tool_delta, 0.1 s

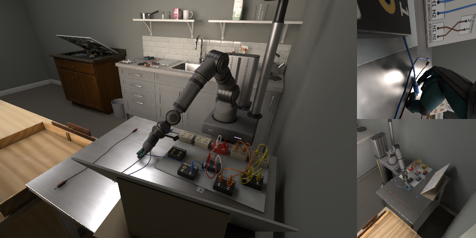R -157 518 609, -56 79 25, -40 0 -92, 10, tips 15 23 90, 15 56 92, 5 37 62. Base. Camera 621, 1 49 87, 100 -1 0

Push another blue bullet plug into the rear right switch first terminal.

R500500499500500500499t500500500i500499500m500500500 B500500500
